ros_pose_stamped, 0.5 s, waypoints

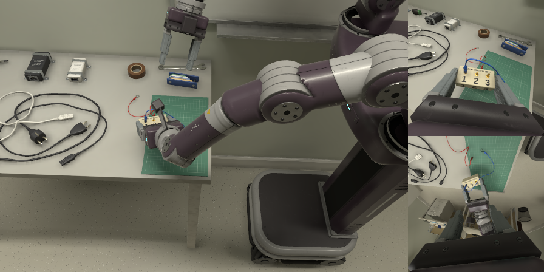R 562 -42 261, 22 54 -81, -95 -8 -31, 60. L 622 25 86, 36 -74 -57, -93 -36 -12, 79. Camera 513 578 834, -3 -57 -82, -100 -1 5
right_pose: {position: {x: 0.5616, y: -0.0420, z: 0.2612}, orientation: {x: -0.728, y: 0.614, z: 0.092, w: 0.290}}
right_gripper: {position: 0.0601}
left_pose: {position: {x: 0.6220, y: 0.0253, z: 0.0860}, orientation: {x: 0.715, y: -0.524, z: 0.411, w: 0.214}}
left_gripper: {position: 0.0792}

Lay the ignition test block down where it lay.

right_pose: {position: {x: 0.5614, y: -0.0418, z: 0.2609}, orientation: {x: -0.729, y: 0.613, z: 0.095, w: 0.290}}
left_pose: {position: {x: 0.6439, y: 0.0207, z: 0.0365}, orientation: {x: 0.783, y: -0.427, z: 0.399, w: 0.213}}
left_gripper: {position: 0.0694}
